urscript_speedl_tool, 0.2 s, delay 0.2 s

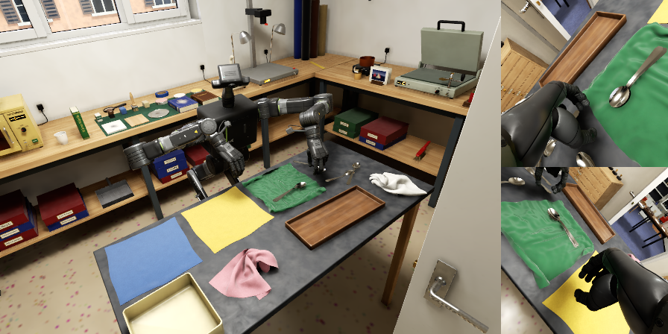R -117 707 1073, 0 100 0, 83 0 -56, 21, tips 15 29 124, 21 64 125, 4 65 125, -12 65 121, -28 66 110. L 225 749 1119, -3 99 11, -30 -11 95, 43, tips 15 -18 124, 24 -76 125, 7 -75 125, -10 -40 66, -22 -39 60. Base. Camera 823, -4 54 84, 100 8 0

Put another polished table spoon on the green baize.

speedl(in_tool([0.000, 0.000, 0.000, 0.00, 0.00, 0.00]), a=5) # right
rq_move(201) # right
set_thumb([0.000, 0.000, 0.000]) # right
set_index([0.000, 0.000, 0.000]) # right
set_middle([0.000, 0.000, 0.000]) # right
set_ring([0.000, 0.000, 0.000]) # right
set_little([0.000, 0.000, 0.000]) # right
speedl(in_tool([-0.038, 0.051, 0.009, 0.07, -0.04, 0.64]), a=5) # left
rq_move(141) # left
set_thumb([0.000, 0.000, 0.000]) # left
set_index([0.000, 0.000, 0.000]) # left
set_middle([0.000, 0.000, 0.000]) # left
set_ring([0.000, 0.000, 0.000]) # left
set_little([0.000, 0.000, 0.000]) # left
set_base([0.000, 0.000, 0.00])
